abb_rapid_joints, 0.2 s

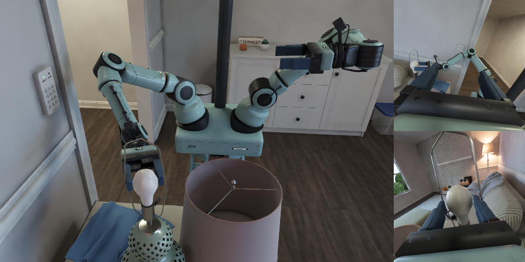R joints 53 41 58 110 -35 -34 153, 573 -187 1046, 93 36 0, 36 -93 0, 65. L joints -87 -25 -75 91 40 84 96, 301 155 1287, -4 -100 -7, -100 4 6, 94. Torso joints 316. Camera 1123 -27 1511, -86 -5 -50, -7 100 1
T_ROB_R: MoveAbsJ [52.9,40.6,58.0,109.8,-35.1,-34.2,152.9], vmax, fine, tool0;
T_ROB_R: g_MoveTo 64.6;
T_ROB_L: MoveAbsJ [-87.4,-25.3,-75.4,91.4,40.4,83.8,96.3], vmax, fine, tool0;
T_ROB_L: g_MoveTo 94.0;
Set_torso [316.3];

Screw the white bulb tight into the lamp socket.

T_ROB_R: MoveAbsJ [49.2,38.5,54.6,111.9,-26.4,-39.5,148.1], vmax, fine, tool0;
T_ROB_R: g_MoveTo 59.6;
T_ROB_L: MoveAbsJ [-87.4,-25.3,-75.5,91.4,40.3,83.9,96.3], vmax, fine, tool0;
